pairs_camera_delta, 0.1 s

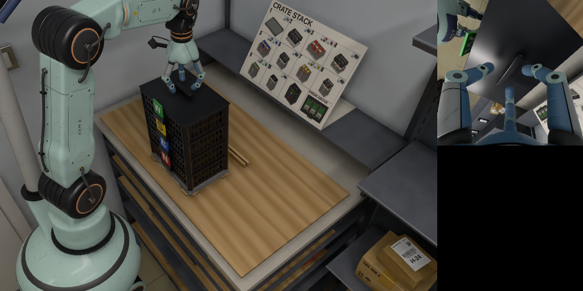R -104 -185 1196, -2 72 69, 74 -45 50, 52, tips 0 -40 147, 27 17 146, -27 15 146. Base. Camera 1091, 0 -70 -71

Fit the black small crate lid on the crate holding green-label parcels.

position x=-12 y=-21 z=-36 rotation rx=-0.1 ry=+0.0 rz=+0.0 grip=+56 thumb thumb_x=+0 thumb_y=-24 thumb_z=+0 index index_x=+28 index_y=+15 index_z=+0 middle middle_x=-27 middle_y=+16 middle_z=+0 | base forward=+0 left=+0 turn_left=+0.0
